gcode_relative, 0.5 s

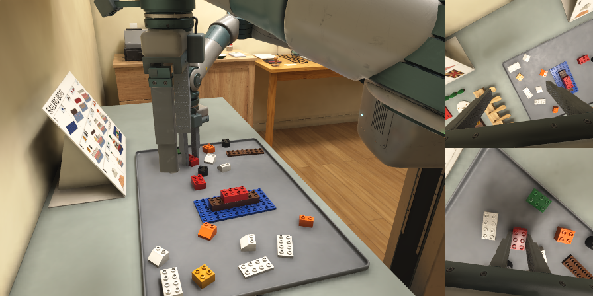R 624 -126 820, 0 0 -100, -68 -73 0, 31. L 573 350 1091, 0 0 -100, 0 -100 0, 128. Camera 487 804 1295, 3 -91 -42, -100 -4 0

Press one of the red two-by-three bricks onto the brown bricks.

T1 G91 G1 X5.9 Y73.8 Z32.6 A-0.1 B-0.3 C15.7 S0.0
